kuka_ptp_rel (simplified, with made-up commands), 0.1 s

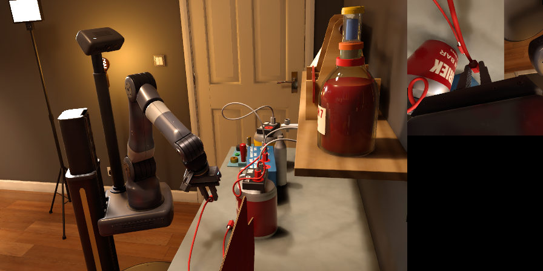R joints 64 24 87 21 77 44, 305 -325 124, 27 25 -93, -89 43 -14, 20. Torso joints 398. Base. Camera 171 -1407 733, 11 94 -34, 99 -14 -8

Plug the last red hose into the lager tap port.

PTP_REL {A1 -2.07, A2 -3.46, A3 0.53, A4 -3.16, A5 -1.59, A6 -0.99}
GRIP(0.2)
